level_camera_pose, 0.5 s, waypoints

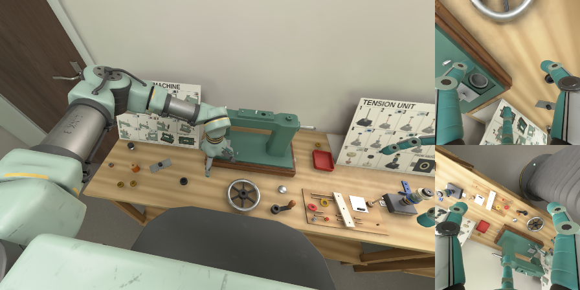R 390 294 139, 0 100 0, -99 0 17, 142, tips 0 -82 147, 71 41 147, -71 41 147. L -17 597 392, -5 100 7, -31 5 -95, 127, tips 0 71 147, 62 -36 147, -62 -36 147. Base. Head 10 52. Camera 692, 0 79 62, 100 0 0
R598573285500600500401500517142t500500500i500500500m500500500 L496649348495600507469505405127t500500500i500500500m500500500 B500500500 E500500

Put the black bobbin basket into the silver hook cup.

R597573285500600500401500517142 L469653337500600508481508402093t500488500i482510499m518510499
